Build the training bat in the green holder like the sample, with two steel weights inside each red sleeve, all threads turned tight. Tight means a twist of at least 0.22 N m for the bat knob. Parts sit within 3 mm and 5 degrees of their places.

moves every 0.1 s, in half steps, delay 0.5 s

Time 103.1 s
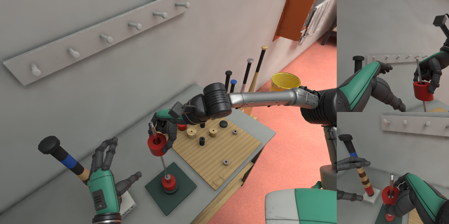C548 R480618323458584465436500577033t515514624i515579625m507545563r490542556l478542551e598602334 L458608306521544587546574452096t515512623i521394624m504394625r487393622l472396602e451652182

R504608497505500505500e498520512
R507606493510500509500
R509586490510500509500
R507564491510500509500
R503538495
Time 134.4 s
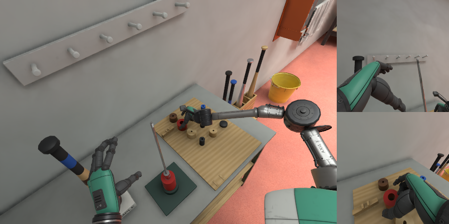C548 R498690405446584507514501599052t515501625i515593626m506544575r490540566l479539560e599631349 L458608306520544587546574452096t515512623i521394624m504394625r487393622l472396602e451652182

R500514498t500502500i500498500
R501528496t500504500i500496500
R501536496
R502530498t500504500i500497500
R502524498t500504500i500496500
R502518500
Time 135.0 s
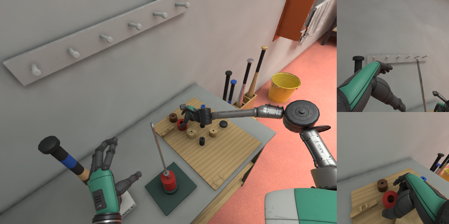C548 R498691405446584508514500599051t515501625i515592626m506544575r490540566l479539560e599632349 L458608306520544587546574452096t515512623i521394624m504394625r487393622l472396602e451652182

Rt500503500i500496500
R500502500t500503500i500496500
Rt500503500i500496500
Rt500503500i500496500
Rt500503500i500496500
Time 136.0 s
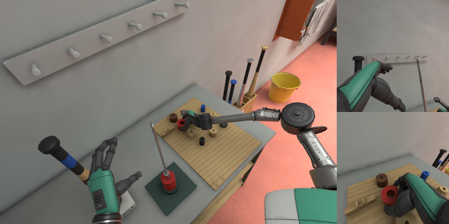C548 R498699405446584508514500599035t515512625i515580626m506544575r490540566l479539560e598635349 L458608306521544587546574452096t515512623i521394624m504394625r487393622l472396602e451652182

Rt501517497i502483497m500500497r500500497l501500497
Rt501518497i502481497m500500497r500500497l501500497
Rm500500497r500500497
Rm500500497r500500497l500500498
Rm500500497r500500497l500500498
hold
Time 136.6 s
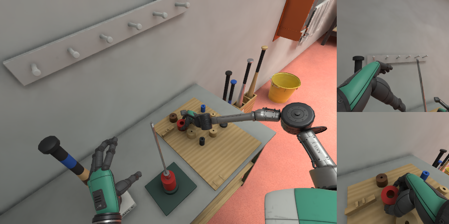C548 R498699405446584508514500599032t515514624i515578625m506544572r490540564l479539557e598635349 L458608306521544587546574452096t515512623i521394624m504394625r487393622l472396602e451652182

Rm500500497r500501497l500501498
R500494500
R500474500m500500497
R500448498m500501498r500501499l500501499
R499416492500498500500e511460492
R497396484500494500500
R493386473502488500500r499501499l500501499
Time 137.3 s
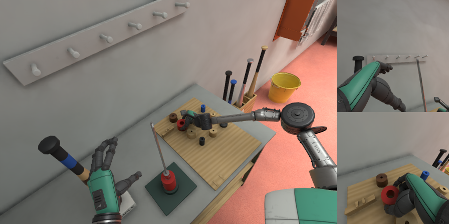C548 R498699405446584508514500599032t515514624i516578625m506544565r490541558l479540553e598635349 L458608306521544587546574452096t515512623i521394624m504394625r487393622l472396602e451652182

R492390463500484500500
R488394453500480500500
R487396447500478500500
R486398441500476500500
R486400441500476500500e510464484
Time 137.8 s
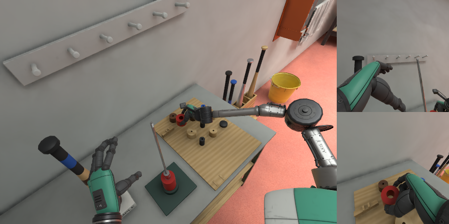C548 R498681403446584506512500599033t515514624i516578625m506545563r490542557l478541551e602626347 L458608306521544587546574452096t515512623i521394624m504394625r487393622l472396602e451652182

R487400443500476500500
R485398444500476500500
R484400442500476500500
R484400442500476500500
R485400444500478500500
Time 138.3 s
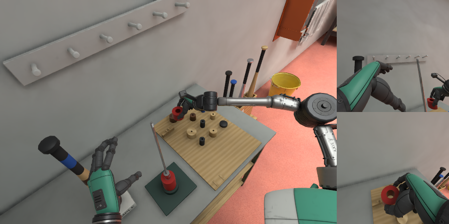C548 R494654389445584496494500600033t515514624i516578625m506545563r490542556l478542551e606618344 L458608306521544587546574452096t515512623i521394624m504394625r487393622l472396602e451652182

R485398444500478500500
R484398442500476500500
R484400442500476500500
R484400442500476500500e461466472
R484400442500476500500e456464467
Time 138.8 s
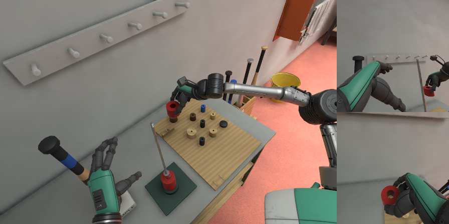C548 R490629374447584485473500596033t515514624i516578625m506545563r490542556l478542551e604611340 L458608306521544587546574452096t515512623i521394624m504394625r487393622l472396602e451652182

R484400440500478500500t502518498i501482497r500501500e451464462
R484402438500478500500
R484412428500480500500
R484426416500482500500
R484446403500488500500
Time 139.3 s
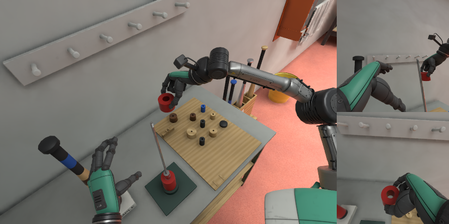C548 R486603359452584475454500589033t515514624i516578625m506545563r490542556l478542551e595603334 L458608306520544587546574452096t515512623i521394624m504394625r487393622l472396602e451652182

R485462399500492500500
R487480413
R491492437
R496500464498498502500
R499500484
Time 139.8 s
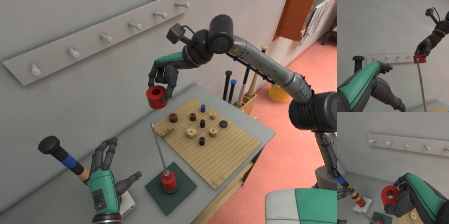C548 R482581340457584467438500579033t516514624i515578625m506545563r490543556l478542551e583595322 L458608306520544587546574452096t515512623i521394624m504394625r487393622l472396602e451652181

hold
hold
hold
hold
hold
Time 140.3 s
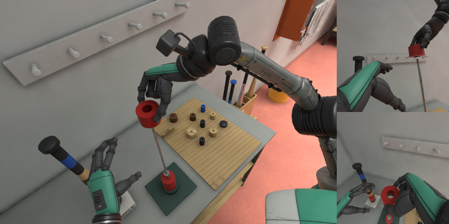C548 R480578323458584465436500577033t516514625i515578625m506545563r490543556l478542551e582593319 L458608306521544587546574452096t515512623i521394624m504394625r487393622l472396602e451652181

Rt500518497
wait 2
R502522500
R502548500
R502580502e543520541
R502598502
R502612502
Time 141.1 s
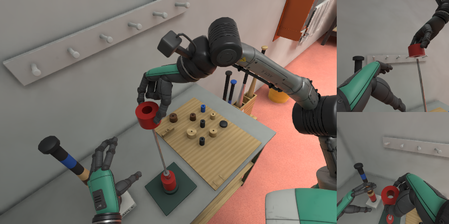C548 R480578323458584465436500577033t515514624i515578625m506545563r490543556l478542551e582593319 L458608306520544587546574452096t515512623i521394624m504394625r487393622l472396602e451652181

R502612500
R502612500
R502612500e527528528
R502612500e524524522
R502612500
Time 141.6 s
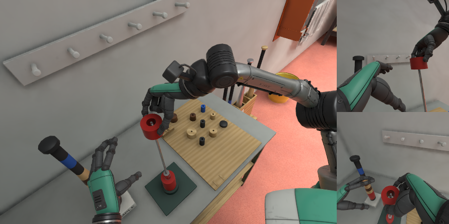C548 R480595323458584465436500577033t515514624i515578625m506545563r490543556l478542551e592598329 L458608306521544587546574452096t515512623i521394624m504394625r487393622l472396602e451652182

R502610500
R502610500502500502500
R504610497505500505500
R507608493509500507500e510518512
R509590490510500509500
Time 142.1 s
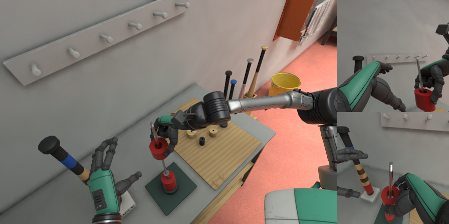C548 R480624323458584465436500577033t515514624i515578625m506545563r490543556l478542551e599606337 L458608306521544587546574452096t515512623i521394624m504394625r487393622l472396602e451652182

R507566491510500509500
R505540495
R502520498
R498506502
R497502505
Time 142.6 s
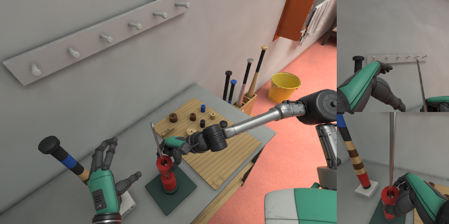C548 R480653323455584469436494577033t515514624i515578625m506545563r490543556l478542551e601612341 L458608306521544587546574452096t515512623i521394624m504394625r487393622l472396602e451652182

R495502505
R495502507
R495504507500500498500
R497504505497500496500
R498506502493500493500
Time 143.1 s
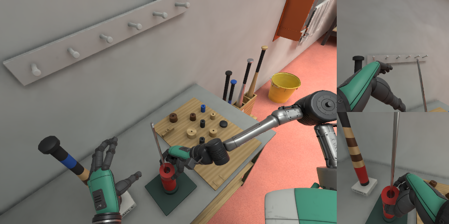C548 R481661322453583472436490577033t515514624i515578625m506545563r490543556l478542551e601614342 L458608306520544587546574452096t515512623i521394624m504394625r487393622l472396602e451652182

R500508500488500492500
R500506500491500493500
hold
hold
hold
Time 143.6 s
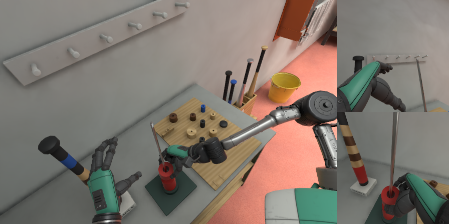C548 R480662323454584471436492577033t515514624i515578625m506545563r490543556l478542551e599615342 L458608306520544587546574452096t515512623i521394624m504394625r487393622l472396602e451652182

R502518500500500498500e498500500
R502538500498500498500e494504501
R500544500e493512505
R500532500
R502516498
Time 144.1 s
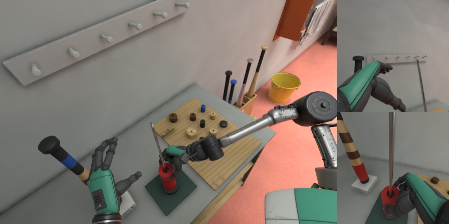C548 R480663323457584466436498577033t515514624i515578625m506545563r490543556l478542551e599615343 L458608306521544587546574452096t515512623i521394624m504394625r487393622l472396602e451652182

hold
hold
R500504500
hold
Rt498518498i502481497
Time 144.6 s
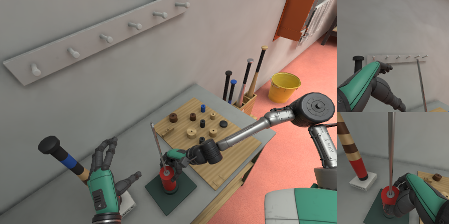C548 R480671324458584466436499577033t516514624i515578625m506545563r490543556l478542551e598617343 L458608306521544587546574452096t515512623i521394624m504394625r487393622l472396602e451652182

Rt499511499i501489499
R500502500t500502500i500498500
Rt500499500i500501500
R500500500t500499500i500501500
R507496505t500498500i500502500
R523488516t500498500i500502500
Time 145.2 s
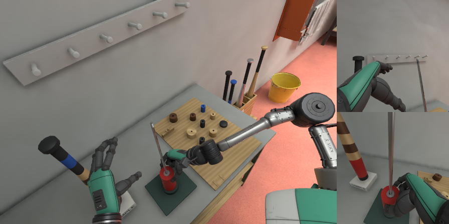C548 R480671323458584466436499577033t516514624i515578625m506545563r490543556l478542551e598617344 L458608306520544587546574452096t515512623i521394624m504394625r487393622l472396602e451652182

R542482536500502500500t500493500i500507500m500499503r500499502l500499502
R560480557500506500500t499492500i500510500m500499507r500497504l500499503
R567486572500512500500m500498507r500498506l501498506e577510501
R558502582500524500500i500503500m500500506r500500504l501499504
R544520582500532498500m500500504r500500503l500500503
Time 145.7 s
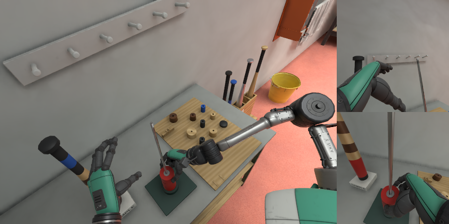C548 R480670324458584465436500577037t516511624i515581626m506545563r490543556l478542551e600617344 L458608306521544587546574452096t515512623i521394624m504394625r487393622l472396602e451652182

R529532578500536498500m500501503r500500502l500500502
R525536575500538500500r500500502
R522536573500540500500r500500502
R522536573500540500500r500500502l501500501e494506503
R522536573500538500500
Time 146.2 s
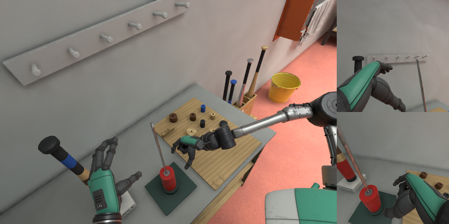C548 R495668341454584471446500584049t515503624i515591626m506543572r490541562l478540556e616621345 L459608306521544587546574452096t515512623i521394624m504394625r487393622l472396602e451652182

R522534573502538500500
R522536573500540500500l500499501
R522536573500538500500
R524538581500536500500
R524534581502528498500
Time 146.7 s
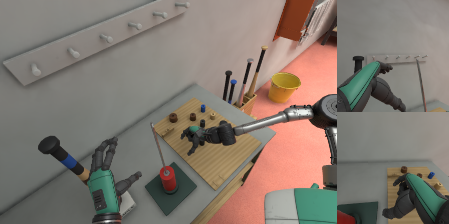C548 R501678361447584487477500597049t515503624i515591626m506544574r490541565l479540558e617624346 L458608306520544587546574452096t515512623i521394624m504394625r487393622l472396602e451652182

R522528571502516498500e494508503
R514516550500508500500
R509508527
R504502510
hold
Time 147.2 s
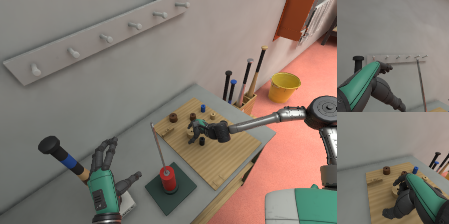C548 R507687381445584505509500600049t515503624i515591626m506544574r490541566l478539559e614628348 L458608306520544587546574452096t515512623i521394624m504394625r487393622l472396602e451652182

R500500500
hold
hold
hold
R502516498t500504500i500497500
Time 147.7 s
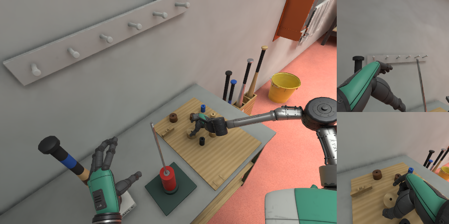C548 R510690391446584508515500599049t515503624i515591626m506544574r490541566l478539559e614629348 L458608306520544587546574452096t515512623i521394624m504394625r487393622l472396602e451652182

R502534498t500505500i500496500
R502544498i500496500
R500538498t500504500i500496500
R500528498t500504500i500496500
R500520498t500504500i500496500
Rt500504500i500496500
R500504500t500504500i500496500
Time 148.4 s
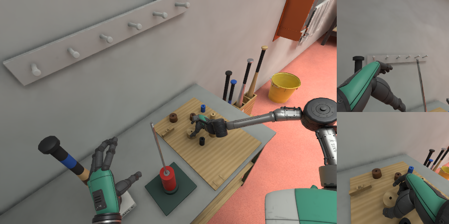C548 R510695391446584508515500599044t515506624i515587626m506544574r490541566l478539559e613631349 L458608306520544587546574452096t515512623i521394624m504394625r487393622l472396602e451652182

Ri500495500
Rt500503500i500495500
Rt500504500i500501500
Rt500501500i500498500
Rt501506499i501491499m500500499r500500499l500500499
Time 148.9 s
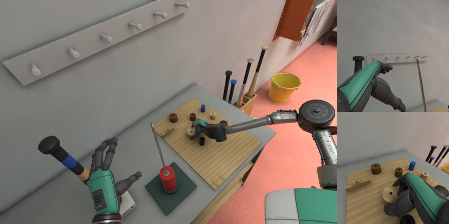C548 R510701390446584508515500599035t515512624i515581626m506544574r490541566l478539559e612633349 L458608306520544587546574452096t515512623i521394624m504394625r487393622l472396602e451652182

Rt501512498i502484497m500500497r500500497l501500497
Rt501517497i502482496
Ri501484497m500500497r500500497l501501497
R502494500t501519497i501483497m500500497r500500497
R502474500m500500497l501501498
R500448498m500500497r500500497l500500498
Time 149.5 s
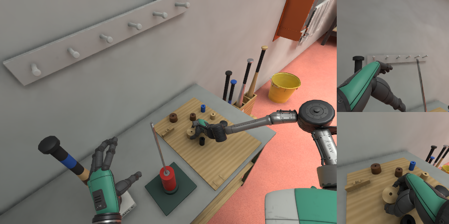C548 R510701390446584508515500599030t515515624i515576625m506544572r490541565l479539558e612633349 L458608306521544587546574452096t515512623i521394624m504394625r487393622l472396602e451652182

R497418494500496500500e512466490
R494398489500492500500m500500497r500501497l500500498e514458488 Le500500500
R489384482500488500500
R485392472500484498500m500500497r500501498l500501498
R476390467500480500500
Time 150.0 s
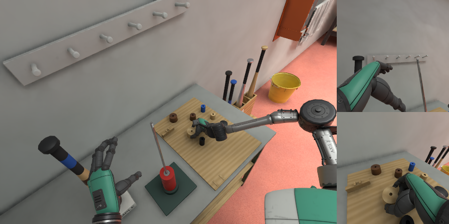C548 R510696390446584508515500599030t515515624i515576625m506544568r490541560l479540554e613632349 L458608306521544587546574452096t515512623i521394624m504394625r487393622l472396602e451652182

R475394462500478500500
R475394458500476500500m500501499r500501499l500501499e498466486
R473394458502474500500e495464485
R473396458500474500500
R473398458500474500500
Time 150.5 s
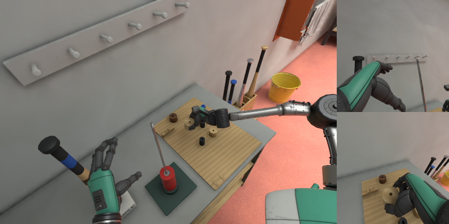C548 R507669385446584502503500600030t515515624i515576625m506544563r490542557l478541551e617622345 L458608306521544587546574452096t515512623i521394624m504394625r487393622l472396602e451652182

R473396458500474500500
R473394458500474500500
R473396458500476500500
R473396458500476502500e465470484
R473396458500476502500e460468480
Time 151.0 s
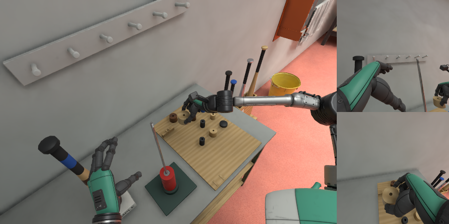C548 R500642373447584490481500598030t515515624i515576625m506545563r490542556l478542551e615615342 L458608306520544587546574452096t515512623i521394624m504394625r487393622l472396602e451652182

R473394458500474500500e454468477
R473396458500474500500
R471396458500476500500
R470400454500476500500
R471404446500478500500
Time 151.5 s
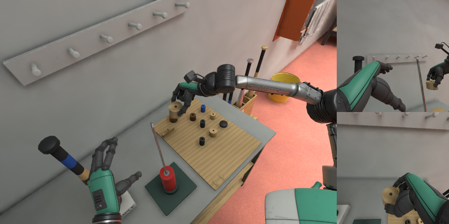C548 R493616362450584478460500592030t515515624i515576625m506545563r490542556l478542551e606607338 L458608306520544587546574452096t515512623i521394624m504394625r487393622l472396602e451652182

R470416432500482502500
R471430422500488502500
R478454429
R485474444498498500500
R493490469
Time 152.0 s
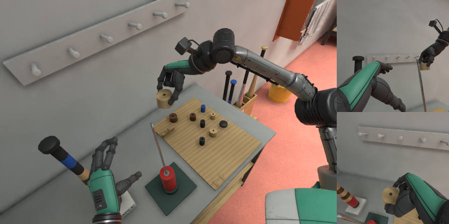C548 R486590350457584468441500581030t515515624i515576625m506545563r490542556l478542551e589599330 L458608306520544587546574452096t515512623i521394624m504394625r487393622l472396602e451652182

R496494487
hold
R500498498
hold
hold
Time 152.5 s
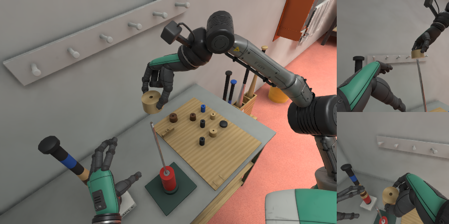C548 R481579334458584465436501577030t515515624i515576625m506545563r490542556l478542551e581595321 L458608306521544587546574452096t515512623i521394624m504394625r487393622l472396602e451652182

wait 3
R500500478
R501500455
R499498445
R498498454
R499504470
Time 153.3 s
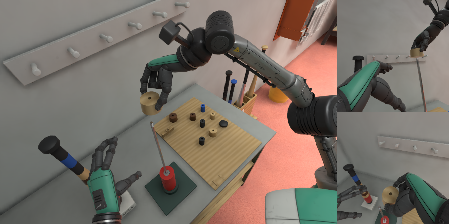C548 R480579333458584465436501577030t515515624i515576625m506545563r490542556l478542551e581594320 L458608306520544587546574452096t515512623i521394624m504394625r487393622l472396602e451652182

R500510486
R502512498
R502514502e513500506
R502514500
R502512500
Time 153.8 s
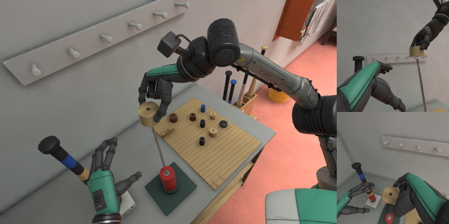C548 R480579323458584465436500577030t515515624i515576625m506545563r490542556l478542551e583593320 L458608306521544587546574452096t515512623i521394624m504394625r487393622l472396602e451652182

R500508500
hold
hold
hold
R502522500
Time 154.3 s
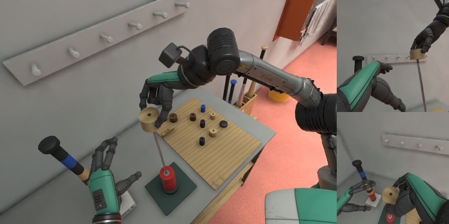C548 R480583322458584465436500577030t515515624i515576625m506545563r490542556l478542551e586593321 L458608306521544587546574452096t515512623i521394624m504394625r487393622l472396602e451652182

R502550500
R502584502
R500606500
R500614500e539528538
R502614500e536528533
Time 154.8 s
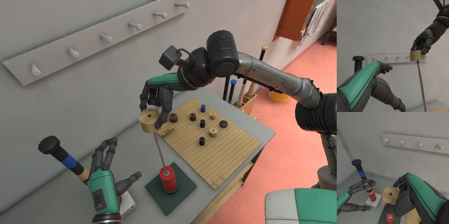C548 R480585322458584465436501577030t515515624i515576625m506545563r490542556l478542551e586594323 L458608306521544587546574452096t515512623i521394624m504394625r487393622l472396602e451652182

R502614500e529528530
R502614500e523530527
R500614500t500518497r499501500e518528523
R500616502500500500500e512530522
R500614502e508528521
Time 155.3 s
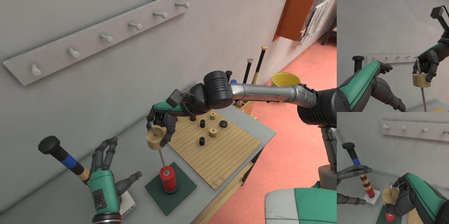C548 R480610323458584465436500577030t515515624i515576625m506545563r490542556l478542551e596601332 L458608306521544587546574452096t515512623i521394624m504394625r487393622l472396602e451652182

R502612500e503528520
R502606500e499526516
R502596500e496522513
R500570500
R500542500
